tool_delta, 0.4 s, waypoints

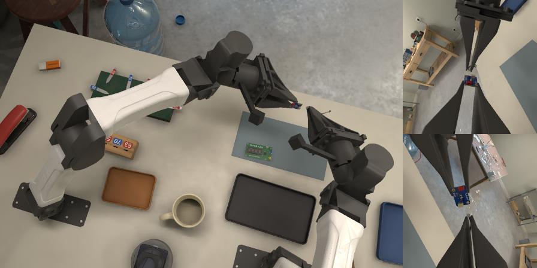R 257 742 244, -7 37 93, 39 -84 37, 4. L 209 732 262, 93 37 -8, -37 85 -38, 17. Camera 943, 1 97 25, 100 -1 0

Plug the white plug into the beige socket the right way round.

R500500500500500500496 L500500500500500500490
